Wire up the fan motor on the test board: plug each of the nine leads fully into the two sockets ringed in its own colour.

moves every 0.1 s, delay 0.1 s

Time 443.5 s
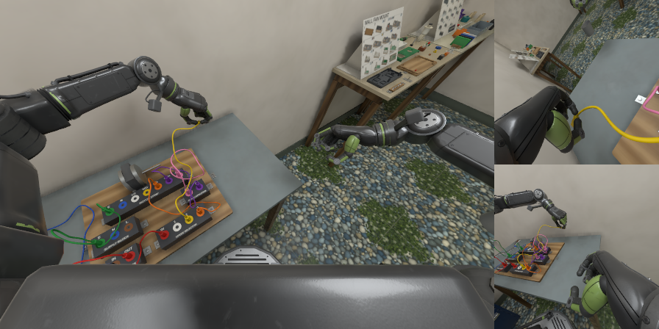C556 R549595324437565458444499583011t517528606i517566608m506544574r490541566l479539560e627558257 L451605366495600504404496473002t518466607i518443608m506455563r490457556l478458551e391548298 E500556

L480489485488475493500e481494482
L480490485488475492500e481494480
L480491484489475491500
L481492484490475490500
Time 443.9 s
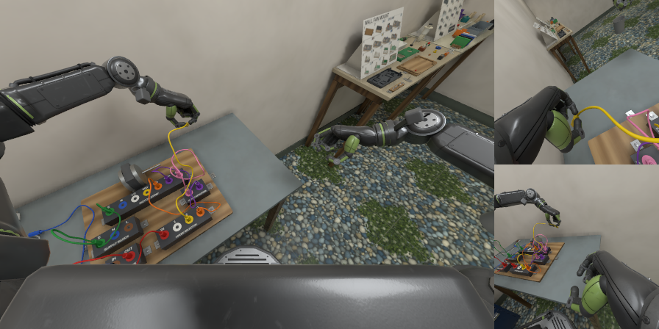C556 R549595324437565458444499583011t517528606i517566608m506544574r490541566l479539560e627558257 L443601359508599486420498439002t518466607i519443608m506455563r490457556l478458551e382544290 E500556

L481494483491476490500
L480496483492476490500
L480498482494475489500
L481500482495475488500
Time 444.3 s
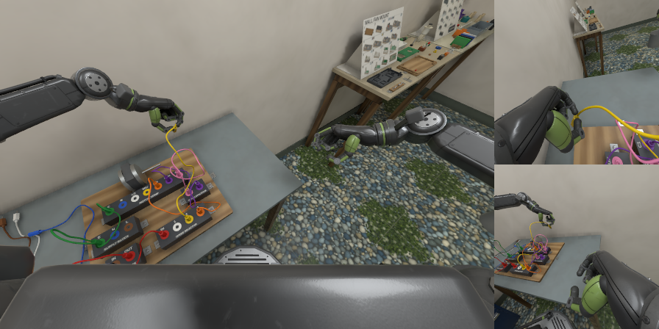C556 R549595324437565458444499583011t517528606i517566608m506544574r490541566l479539560e628558257 L435599352529594481448499414002t518466607i519443608m506455563r490457556l478458551e373544277 E500556

L481500482495475488500
L481499482496476488500
L484499484498479490500
L487500487499483492500
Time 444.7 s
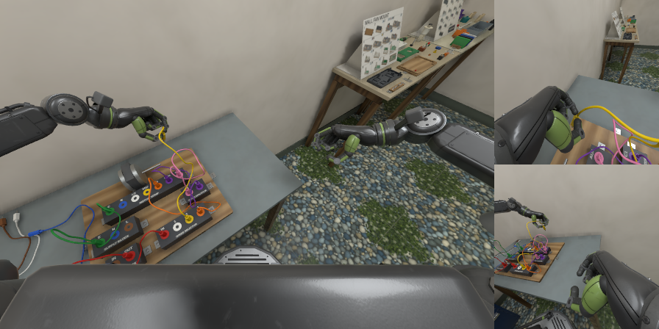C556 R549595324437565458444499583011t517528606i517566608m506544574r490541566l479539560e628558257 L428598345551586491483500401002t518466607i519443608m506455563r490457556l478458551e366546260 E500556

L491500491500488494500
L495499494500492496500
L498499497500496498500
hold
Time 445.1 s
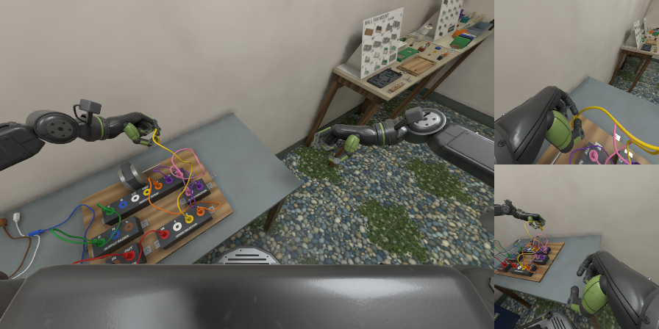C556 R549595324437565458444499583011t517528606i517566608m506544574r490541566l479539560e628558257 L425598342558581500500500400002t518466607i519443608m506455563r490457556l478458551e363548251 E500556

hold
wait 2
R502499498 L501499500 B500500501
R503499498500501500500 L503499501 B500501503
R504499498 L505499501500501500500 B500501504
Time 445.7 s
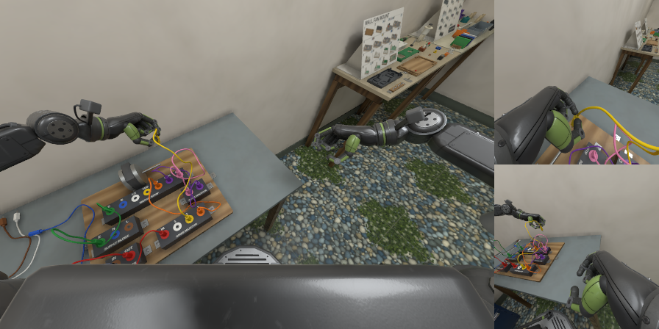C556 R549595324437565458444499583011t517528606i517566608m506544574r490541566l479539560e628558257 L425599342558581500500500400002t518466607i519443608m506455563r490457556l478458551e363548251 E500556

R505499497500501500500 L506499502 B499502506
R507499496 L508499503500502500500 B499502507
R508499495500502500500 L509498503 B499503508
R509499496500502500500 L510498504500502500500 B500503510
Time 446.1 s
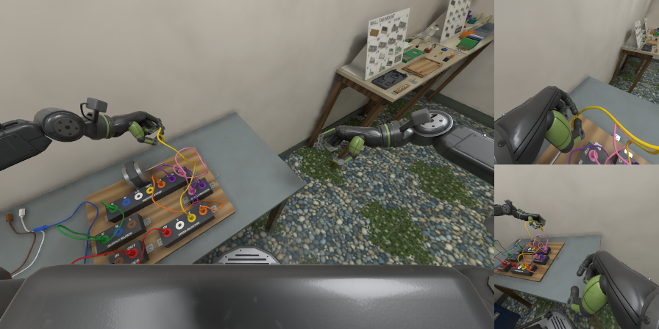C556 R552595323436565459445499584011t517528606i517566608m506544574r490541566l479539560e628557254 L428599344558581499498500400002t518466607i519443608m506455563r490457556l478458551e364548254 E500556

R511499496500502500500 L513499506500502500500e503496514 B499503512
R512499495500503500500 L514499506500502500500e504496514 B499503513
R513499494500503500500 L516499506501503500500e504497514 B499504513
R513500493500503500500 L516499506501503500500e506499516 B499504514
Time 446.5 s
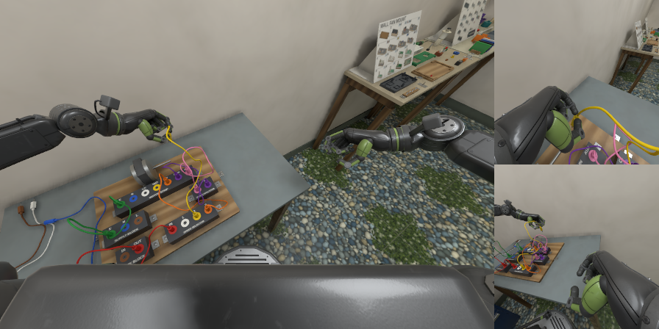C556 R557596321434565462449499586011t517528606i517566608m506544574r490541566l479539560e630554250 L434599347558581497495500400002t518466607i519443608m506455563r490457556l478458551e365547259 E500556

R515499493500503500500 L517499507500503500500e506499517 B499505516
R516499492500503500500 L519499507500503500500e507499519 B499505518
R516498491500503500500 L520499508500504500500e509497521 B498505518
R516498491501504500500 L521498508500504500500 B498505519
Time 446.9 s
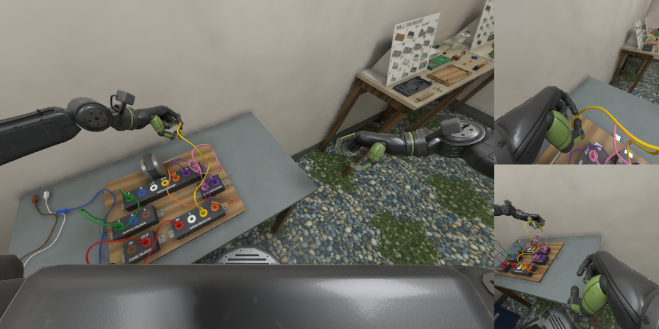C556 R564595319433565465453499588011t517528606i517566608m506544574r490541566l479539560e631550244 L442599350558581494489500401002t518466607i519443608m506455563r490457556l478458551e368546267 E500556

R518499490500504500500 L523498507500504500500 B498506520
R519499489500504500500 L524499507500504500500 B499506521
R519499489500504500500 L524500508500504500500 B498506521
R519499489500504500500 L525499508501504500500 B498507522
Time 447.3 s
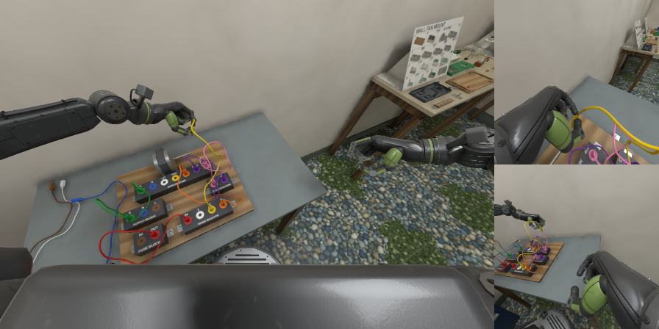C556 R572595315431565470459498591011t517528606i517566608m506544574r490541566l479539560e631544237 L452599354557581490483500401002t518466607i519443608m506455563r490457556l478458551e373545277 E500556

R519499488500504500500 L526498507501504500500 B498507523
R519499487500505500500 L526498506500504499500 B498507524
R519499487500505500500 L527499506500505499500e517499522 B498507524
R520499486500505500500 L528499505500505500500e518498522 B498507524
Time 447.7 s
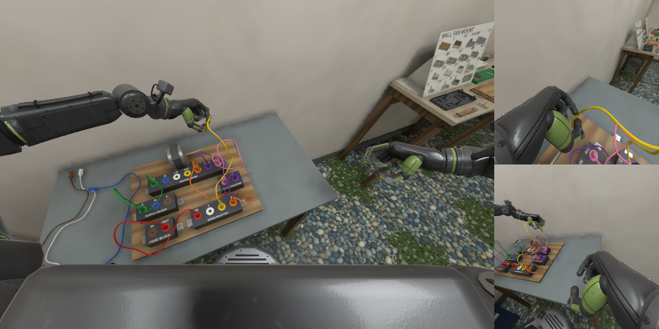C556 R580595310429565475465499594011t517528606i517566608m506544574r490541566l479539560e630538230 L464599357557581486477500403002t518466607i519443608m506455563r490457556l478458551e379545286 E500556

R520499486500505500500e497491484 L528499506500504500500e520498520 B498507524
R520499485500505500500e496496481 L528500506500504500500 B498507525
R519498485500504500500e496499480 L528499504501505500500 B498507524
R518498484500504500500e496500481 L528497503501505500500 B498507524
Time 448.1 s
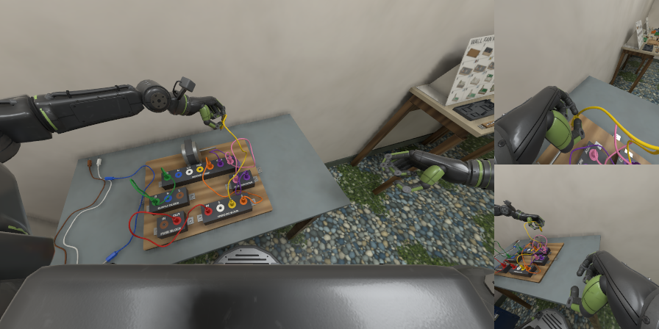C556 R589595304427565480473499596011t517528606i517566608m506544574r490541566l479539560e628534223 L476599360556581482470500405002t518466607i519443608m506455563r490457556l478458551e387545295 E500556

R518499484500505500500e496501482 L528499503500505500500 B498507524
R517499485500505500500e496502484 L527500503500504500500 B498506524
R517499485500504500500e495500483 L528499503500504500500 B498506524
R516499484500504500500e495500485 L527499502500504500500 B498507523
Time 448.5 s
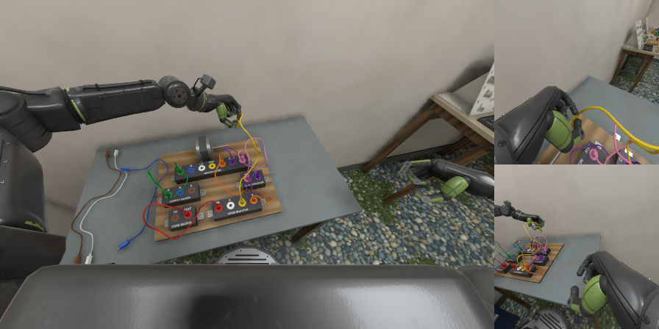C556 R598595298426565485480499598011t517528606i517566608m506544574r490541566l479539560e626535215 L489599362554581478463500407002t518466607i519443608m506455563r490457556l478458551e396545303 E500556

R515499483500504500500e495501485 L526498501501504499500 B498507523
R514498484500504500500e495501486 L525498500501504499500 B499506522
R514498484500504500500e495499488 L524499500500504500500 B499506521
R514499485500504500500e495501488 L525499500500504500500 B498506520
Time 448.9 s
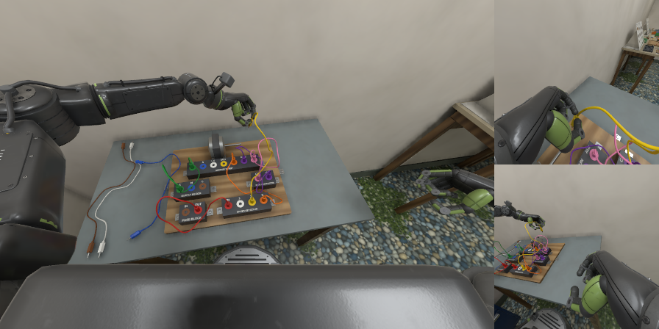C556 R605595292425565490486499599011t517528606i517566608m506544574r490541566l479539560e624535208 L501599363553581475457500410002t517466607i519443608m506455563r490457556l478458551e405547308 E500556

R513499485500504500500e494501486 L524499500500504500500 B498506520
R512499485500504500500e495501489 L521499498500504500500 B499505519
R511499486500503500500e495500490 L520498499501504500500 B499505518
R510499487500503500500e496501492 L520499499501503500500 B498505518
